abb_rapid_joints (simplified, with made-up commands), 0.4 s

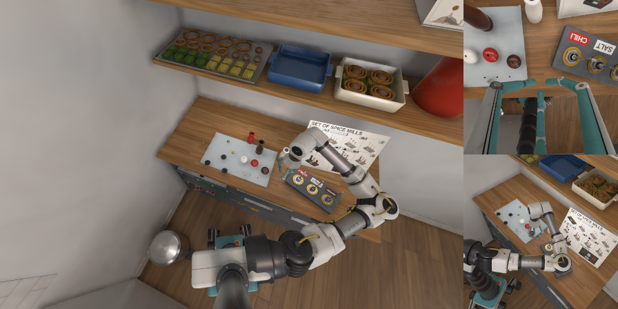R joints 68 76 -54 117 -90 104 9, 393 -330 151, 0 -1 -100, -86 -51 1, 24, tips 0 -19 200, 16 9 200, -16 9 199. Torso joints 363. Base. Camera 67 -18 1010, 48 -4 -87, -10 -100 -1
MoveAbsJ [67.7,75.6,-53.9,117.1,-90.1,104.4,9.3], v10, fine, tool0;
g_MoveTo 24.1;
Set_thumb [0.0,-18.8,199.8];
Set_index [15.9,9.5,199.7];
Set_middle [-15.7,8.9,199.4];
Set_torso [362.8];
Set_base [0.0,0.0,0.0];

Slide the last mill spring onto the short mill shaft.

MoveAbsJ [69.3,59.2,-60.4,115.3,-96.7,104.1,21.9], v300, fine, tool0;
g_MoveTo 23.9;
Set_thumb [0.0,-18.7,199.8];
Set_index [16.2,8.7,199.6];
Set_middle [-15.1,8.6,199.3];
Set_base [-0.1,0.0,0.0];
